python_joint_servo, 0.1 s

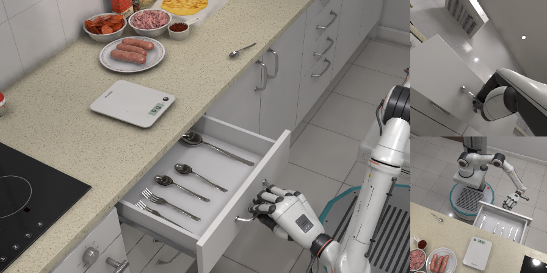R joints -91 65 79 -132 134 90, 333 557 789, 84 -26 -48, 48 -5 87, 0, tips 19 61 175, 26 74 179, 6 73 176, -18 83 173, -39 73 155. Torso joints 409. Camera -112 1458 1941, 42 -63 -66, -85 -53 -3
arm.servo_j([-1.590, 1.137, 1.379, -2.302, 2.335, 1.567])
arm.gripper.move(0.000)
arm.move_thumb(0.019, 0.061, 0.175)
arm.move_index(0.026, 0.074, 0.179)
arm.move_middle(0.006, 0.073, 0.176)
arm.move_ring(-0.018, 0.083, 0.173)
arm.move_little(-0.039, 0.073, 0.155)
torso.move(0.409)

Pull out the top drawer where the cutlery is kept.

arm.servo_j([-1.600, 1.139, 1.363, -2.295, 2.349, 1.542])
arm.move_thumb(0.025, 0.090, 0.163)
arm.move_index(0.028, 0.053, 0.170)
arm.move_middle(0.007, 0.068, 0.174)
arm.move_ring(-0.018, 0.081, 0.172)
